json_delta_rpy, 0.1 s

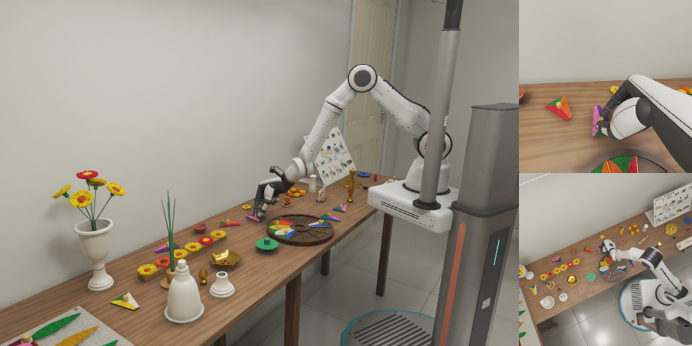R 527 476 35, 3 45 -89, 99 -10 -2, 1, tips 21 48 177, 23 79 179, 9 62 91, -14 59 81, -31 59 73. Base. Camera -822 1272 681, 82 -49 -29, -51 -86 1

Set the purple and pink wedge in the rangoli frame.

{"arm": {"position": {"x": -1.4, "y": 0.2, "z": 12.4}, "grip": 0.00, "thumb": {"thumb_x": -0.1, "thumb_y": -3.0, "thumb_z": 1.0}, "index": {"index_x": 0.0, "index_y": 3.0, "index_z": 1.0}}}
